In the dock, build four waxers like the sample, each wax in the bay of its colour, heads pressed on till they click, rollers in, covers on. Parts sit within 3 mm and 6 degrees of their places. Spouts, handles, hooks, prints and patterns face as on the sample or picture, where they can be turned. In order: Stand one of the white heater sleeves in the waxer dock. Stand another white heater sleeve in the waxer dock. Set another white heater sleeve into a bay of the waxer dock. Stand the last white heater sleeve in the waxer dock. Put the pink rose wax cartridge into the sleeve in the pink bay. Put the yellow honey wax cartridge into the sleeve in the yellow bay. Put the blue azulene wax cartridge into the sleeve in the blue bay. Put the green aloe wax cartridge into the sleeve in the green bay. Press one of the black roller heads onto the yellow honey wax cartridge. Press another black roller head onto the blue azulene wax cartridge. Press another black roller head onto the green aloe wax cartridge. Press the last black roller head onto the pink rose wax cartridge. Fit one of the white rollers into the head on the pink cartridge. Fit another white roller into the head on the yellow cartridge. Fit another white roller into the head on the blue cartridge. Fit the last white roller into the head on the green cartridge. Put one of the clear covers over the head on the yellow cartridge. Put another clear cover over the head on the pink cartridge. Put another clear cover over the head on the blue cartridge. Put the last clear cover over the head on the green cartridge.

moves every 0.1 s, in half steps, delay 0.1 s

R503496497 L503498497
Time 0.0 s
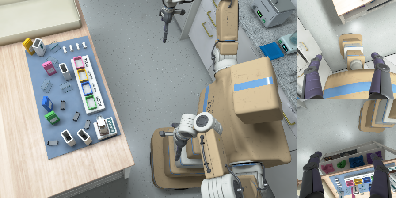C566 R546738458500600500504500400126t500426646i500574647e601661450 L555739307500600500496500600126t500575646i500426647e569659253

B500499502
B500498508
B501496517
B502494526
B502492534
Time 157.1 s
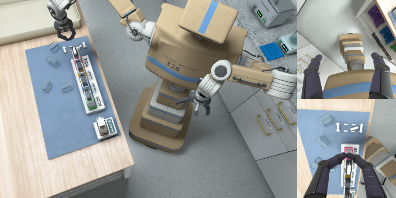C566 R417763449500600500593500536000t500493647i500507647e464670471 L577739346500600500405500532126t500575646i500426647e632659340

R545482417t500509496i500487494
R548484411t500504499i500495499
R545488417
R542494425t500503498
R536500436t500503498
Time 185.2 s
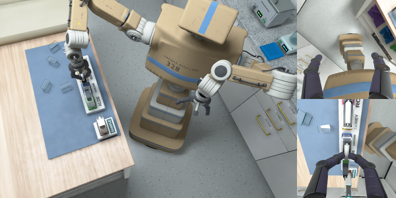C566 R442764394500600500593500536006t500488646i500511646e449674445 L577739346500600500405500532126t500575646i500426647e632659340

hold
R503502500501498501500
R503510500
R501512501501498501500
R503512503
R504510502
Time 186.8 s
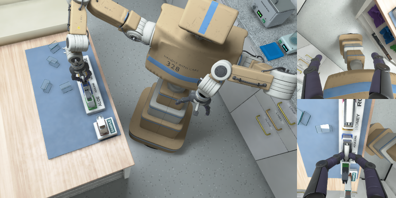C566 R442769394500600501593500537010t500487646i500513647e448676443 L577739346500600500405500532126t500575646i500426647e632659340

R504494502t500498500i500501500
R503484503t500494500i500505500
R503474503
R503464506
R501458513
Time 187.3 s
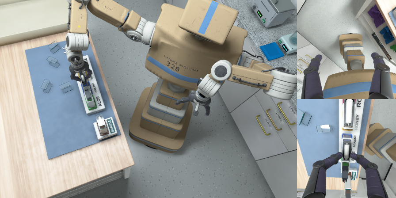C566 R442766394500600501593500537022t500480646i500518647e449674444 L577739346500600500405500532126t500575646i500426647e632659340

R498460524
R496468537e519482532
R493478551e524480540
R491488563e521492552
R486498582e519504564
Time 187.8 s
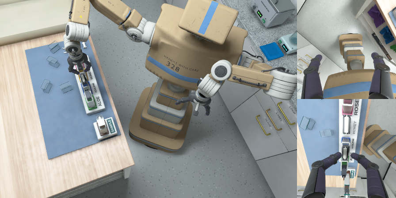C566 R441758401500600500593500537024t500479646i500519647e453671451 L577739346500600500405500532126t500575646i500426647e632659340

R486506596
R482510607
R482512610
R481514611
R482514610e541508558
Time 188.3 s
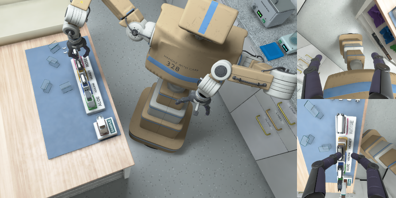C566 R436761428500600500593500537024t500479646i500519647e464673474 L577739346500600500405500532126t500575646i500426647e632659340

R482512607
R483512604
R484512594
R488510580
R489510565
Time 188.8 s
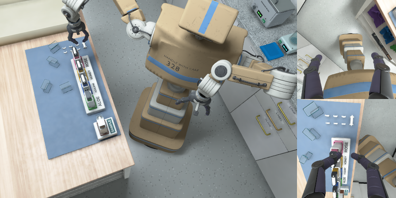C566 R431765454500600500593500537024t500479646i500519647e473674484 L577739346500600500405500532126t500575646i500426647e632659340

R491514555500500500500
R494520547
R494526544
R494532541
R496538537
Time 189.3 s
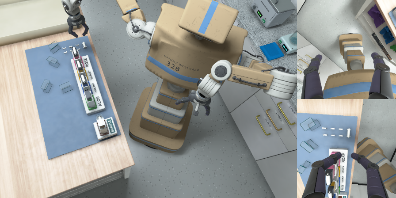C566 R429771468500600500593500537024t500479646i500519647e474677487 L577739346500600500405500532126t500575646i500426647e632659340

R498544532
R498548527
R499552523
R498556518
R498560516
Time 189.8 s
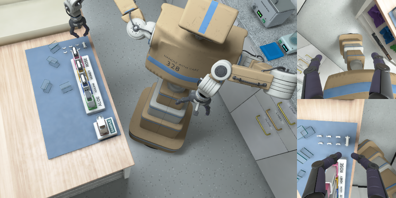C566 R428784475500600500593500537024t500479646i500519647e471685489 L577739346500600500405500532126t500575646i500426647e632659340

R500560511
R501556507
R503542503
R503528503
R503516503
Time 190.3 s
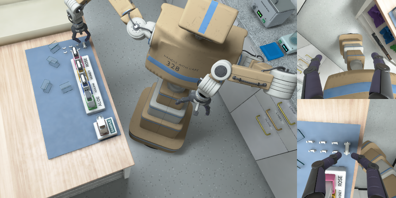C566 R427798477500600500593500537024t500479646i500519647e467691489 L577739346500600500405500532126t500575646i500426647e632659340

R504510502
R503506500500502500500
hold
hold
hold
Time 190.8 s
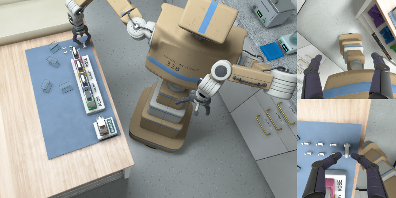C566 R427802477500600500593500536024t500479646i500519647e466693489 L577739346500600500405500532126t500575646i500426647e632659340

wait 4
R501504501
R501514501t500502499i500498499
R503522500t500505498i500493498
R504524502t500505500i500495500
R503518503
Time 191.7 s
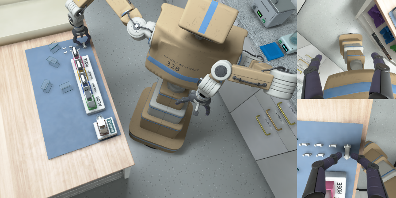C566 R427805477500600500593500536017t500482645i500516646e464696488 L577739346500600500405500532126t500575646i500426647e632659340

R501512501t500503501i500497501
Rt500505500i500496500
Rt500505500i500499500
Rt500503500i500501500
Rt500504498i500492497
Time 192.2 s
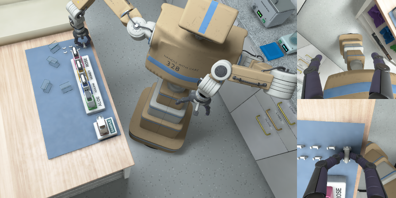C566 R427808477500600500593500536010t500487646i500514647e464697488 L577739346500600500405500532126t500575646i500426647e632659340

R504496502t500508496i500483493
R504486502t500512494i500478490
R503470500i500480491
R503446500
R503426500
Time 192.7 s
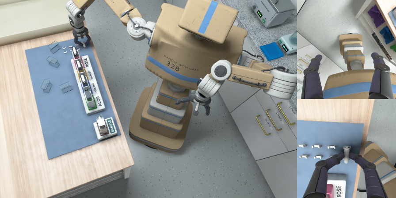C566 R427804477500600500593500536007t500488646i500512646e466693489 L577739346500600500405500532126t500575646i500426647e632659340

R503416503
R503416500e527458502
R503426497
R504436493
R506446489
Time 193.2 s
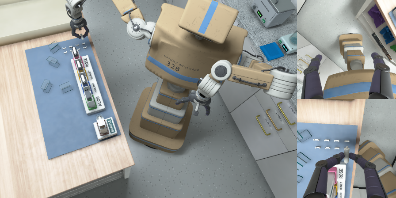C566 R427784477500600500593500536007t500488646i500512646e472682489 L577739346500600500405500532126t500575646i500426647e632659340

R506450483
R508454476
R511456471
R513460461499500501500
R514462454
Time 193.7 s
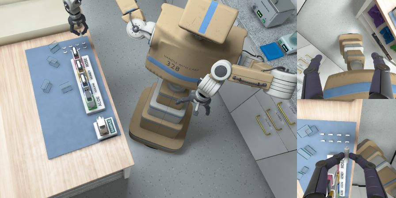C566 R429772470500600500593500536007t500488646i500512646e475676486 L577739346500600500405500532126t500575646i500426647e632659340

R514466445
R517470440
R519476436
R519478430
R519482427
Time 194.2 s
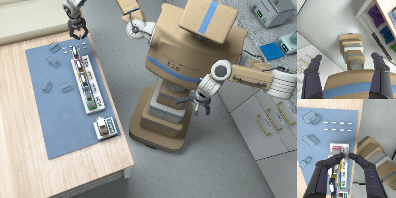C566 R432765455499600500593501536007t500488646i500512646e474672482 L577739346500600500405500532126t500575646i500426647e632659340

R522486421
R524488409
R526488399
R529488391
R530488389
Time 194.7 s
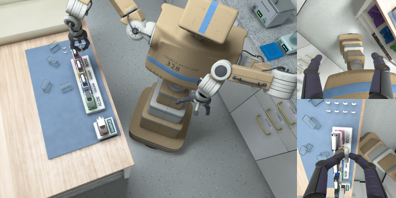C566 R437762430499600501593501537007t500488646i500512646e463672472 L577739346500600500405500532126t500575646i500426647e632659340

R528488389
R528488389
R529488388
R529488391
R529490393497498500500
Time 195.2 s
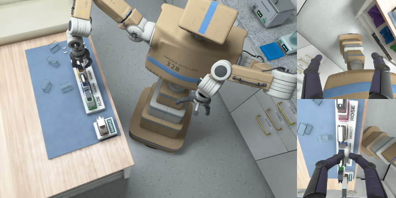C566 R444760401500600501593500536007t500488646i500512646e453671448 L577739346500600500405500532126t500575646i500426647e632659340

R524492403
R521496417
R519502430
R514510445
R511514459
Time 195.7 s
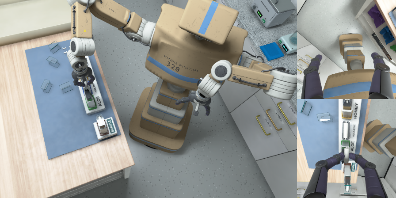C566 R449760378500600501593500537007t500488646i500512646e454667428 L577739346500600500405500532126t500575646i500426647e632659341

R506514478
R503512492
R504508499
R503504500
hold
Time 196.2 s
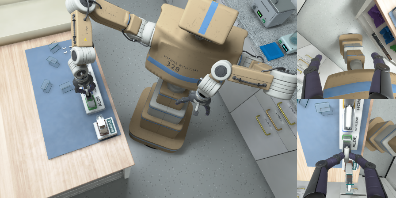C566 R450764374500600500593500537007t500488646i500512646e453669424 L577739346500600500405500532126t500575646i500426647e632659341

R501498501
R503498503
hold
hold
R503502500503500500500
R503510500
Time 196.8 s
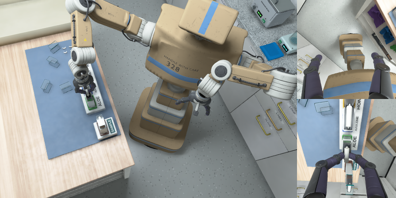C566 R449765374500600500593500537007t500488646i500512646e453669424 L577739346500600500405500532126t500575646i500426647e632659340

R503512500503500500500
R503512503501500501500
R503510503
R503510503
R504506502
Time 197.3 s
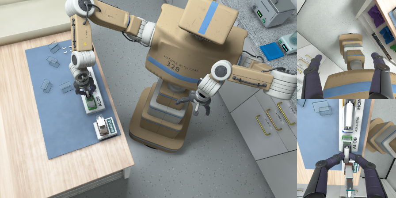C566 R449769374499600502593500537007t500488646i500512646e453670421 L577739346500600500405500532126t500575646i500426647e632659340

R504504502
hold
hold
R501500501t500513494i500482492
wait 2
R503498503t500510496i500486495
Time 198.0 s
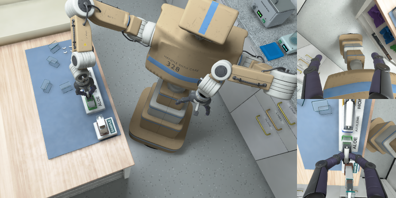C566 R449769374499600502593500537007t500488646i500512646e452671421 L577739346500600500405500532126t500575646i500426647e632659340

Rt500503499i500495499
R503496503t500499500i500501500
R503494503
R503486503t500498500i500502500
R503474503500502500500t500496500i500504500
R500462503500510500500t500484500i500516500
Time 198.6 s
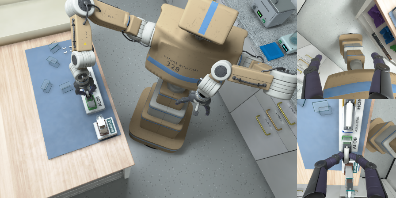C566 R449767374499600502593500537014t500484646i500515646e453670422 L577739346500600500405500532126t500575646i500426647e632659340

R494458505500520500500t500485500
R483466514500526500500
R472480520500528500500
R460496527500534500500
R449512534500540500500i500501500
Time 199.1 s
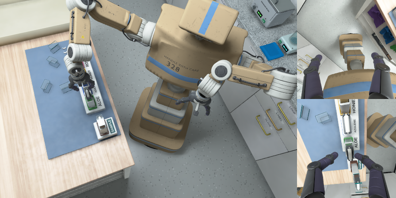C566 R443761378500600502599500514044t500470646i500530646e453669428 L577739346500600500405500532126t500575646i500426647e632659340

R441526539499550501500
R434534543500556503500
R434538543500556503500
R436540543500554503500
R439540541499554501500
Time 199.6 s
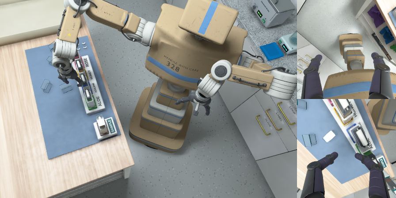C566 R426770388501600501594500467044t500469646i500530646e446678434 L577739346500600500405500532126t500575646i500426647e632659340

R445542538499552501500
R454544532500548503500
R460544527501544501500
R467546523501540501500
R475546518499536501500
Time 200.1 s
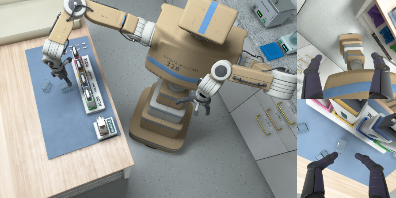C566 R413783396501600501572500431044t500469646i500530646e442688436 L577739346500600500405500532126t500575646i500426647e632659340

R484546512499534501500
R491540508500530503500
R500530506500522503500
R501516501499512501500
R503508503499506501500
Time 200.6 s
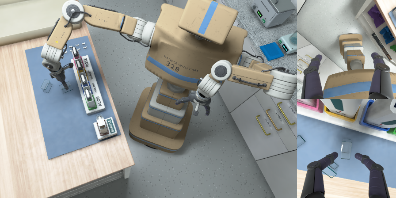C566 R411793398500600500554500416044t500469646i500530646e440694436 L577739346500600500405500532126t500575646i500426647e632659340

R504504502
hold
hold
R501496501
hold
hold
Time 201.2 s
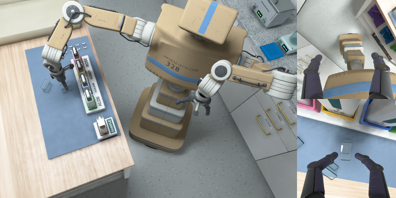C566 R411794398500600500553500415044t500469646i500530646e440695436 L577739346500600500405500532126t500575646i500426647e632659340

R503506503
R501516501500502500500t500501500
R501528501t500505499i500494499
R501532501t500505500i500495500
R503526503t500505500
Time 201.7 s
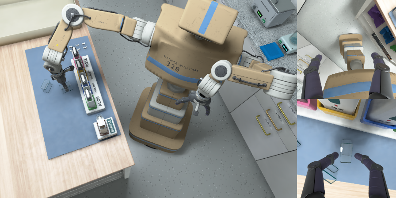C566 R410800398500600500553500415037t500473646i500526646e439698434 L577739346500600500405500532126t500575646i500426647e632659340

R503514503t500505500i500496500
R503504503t500505500i500496500
Rt500505500i500496500
Rt500501500i500500501
Rt500504498i500493498
Rt500509497i500485495
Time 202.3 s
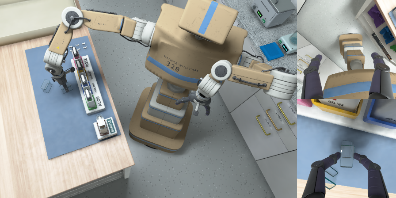C566 R410802398500600500553500415029t500478646i500524647e439699433 L577739346500600500405500532126t500575646i500426647e632659340

R504486502500498500500t500513495i500480492
R504470502500490500500i500481493
R503446503500474500500t500513496
R503426503500458500500
R507416504500450500500
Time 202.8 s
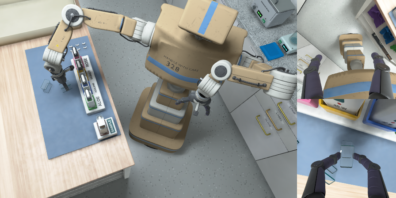C566 R410795398500600500563500422026t500480646i500522646e440694436 L577739346500600500405500532126t500575646i500426647e632659340

R511416509500450500500
R515418513501450499500
R518424516503450500500
R523428519501452501500
R530432524500454500500
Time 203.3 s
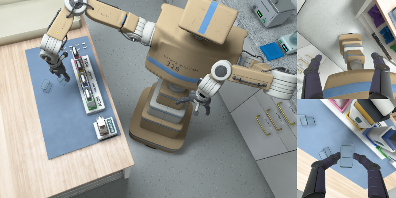C566 R413775400500600500591500458026t500480646i500522646e445681442 L577739346500600500405500532126t500575646i500426647e632659340

R534438528501454499500
R537444531501454499500
R543444537501452499500
R550444541500450500500
R551452543500452500500
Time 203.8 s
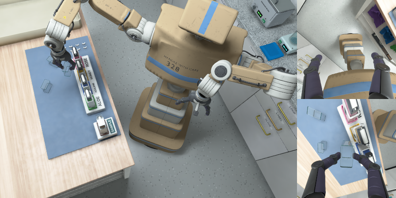C566 R422760408500600500600500500026t500480646i500522646e454671453 L577739346500600500405500532126t500575646i500426647e632659340

R548462543501456499500
R541476535501462499500
R533490527501470499500
R521502516501480499500
R510508507501488499500
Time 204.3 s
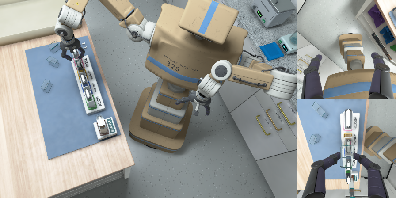C566 R433754417500600500594500534026t500480646i500522646e460668462 L577739346500600500405500532126t500575646i500426647e632659340

R504508502
R504506502
hold
hold
hold
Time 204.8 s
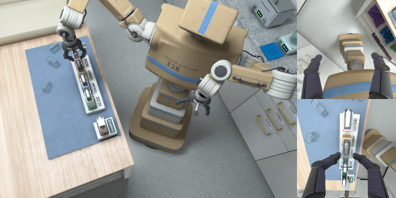C566 R433756417500600500593499537026t500480646i500522646e460668462 L577739346500600500405500532126t500575646i500426647e632659340

R501506501499498501500
R501516499500496503500
R501524499500496503500
R503526500
R504522502
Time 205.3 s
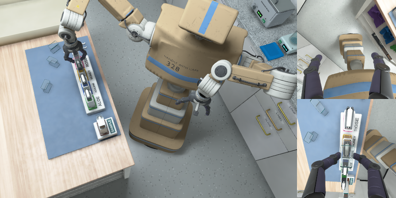C566 R433761416499600500592501540026t500480646i500522646e457671462 L577739346500600500405500532126t500575646i500426647e632659340

R503520503
R503524503
R503530503
R503530500
R503524500
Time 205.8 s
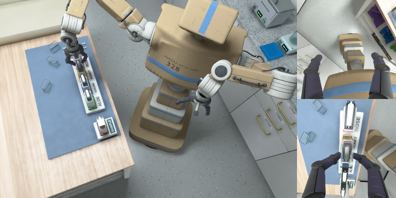C566 R433768416499600500592501540026t500480646i500522646e455675462 L577739346500600500405500532126t500575646i500426647e632659340

R503514503
R503508503
hold
hold
hold
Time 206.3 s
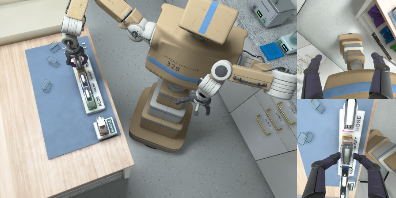C566 R433770417499600500592501539026t500480646i500522646e454676462 L577739346500600500405500532126t500575646i500426647e632659340

R501504501
R501508501
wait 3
R503502503t500506498i500490498
R503500503t500499500i500499500
R504498502t500498500i500502500
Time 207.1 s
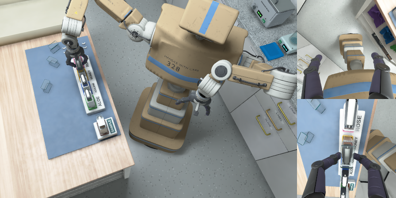C566 R433770417499600500592501539026t500480645i500522646e454676462 L577739346500600500405500532126t500575646i500426647e632659340

R504492502t500499500i500501500
R504482502t500498500i500502500
R504470502t500495500i500504500
R501454501500496500500t500492500i500507500
R500444503500492500500i500504500
